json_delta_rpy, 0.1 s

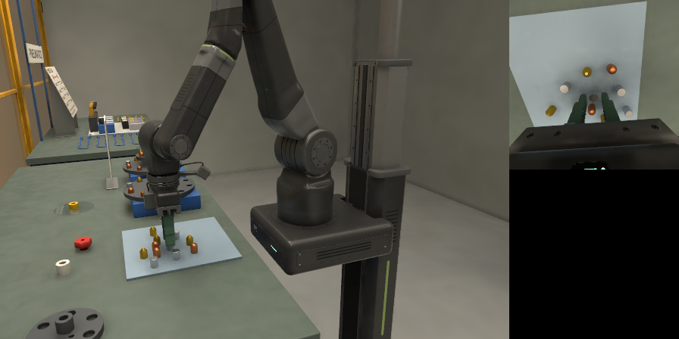R 415 31 37, 0 0 -100, 0 100 0, 26. Base. Camera 503 847 417, -33 -90 -27, -94 34 -2

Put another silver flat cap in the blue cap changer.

{"arm": {"position": {"x": -0.2, "y": -0.6, "z": -2.2}}}
